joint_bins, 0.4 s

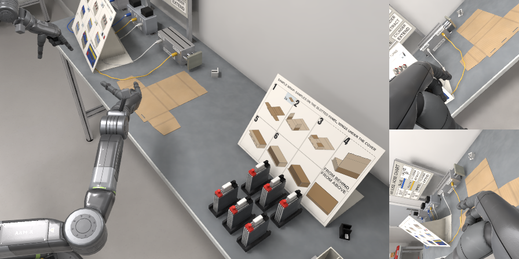R joints 87 22 -76 85 -97 24 -68, 574 136 259, -11 99 4, 90 12 -42, 72, tips 15 -12 123, 15 106 124, 6 43 74, -10 40 67, -21 39 60. L joints 16 102 10 104 97 -72 17, 416 467 226, 0 0 -100, -100 0 0, 72, tips 15 12 123, 15 -106 124, 6 -43 74, -10 -40 67, -21 -39 59. Torso joints 273. Base. Camera 388 -843 1055, 29 63 -72, 91 -42 0

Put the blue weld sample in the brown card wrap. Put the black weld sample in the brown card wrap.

99 119 130 112 140 34 196 191 128 128 128 128 128 128 128 128 128 128 128 128 128 128 128 128 128 128 128 128 128 128 191 128 128 128 128 128 128 128 128 128 128 128 128 128 128 128 128 128 128 128
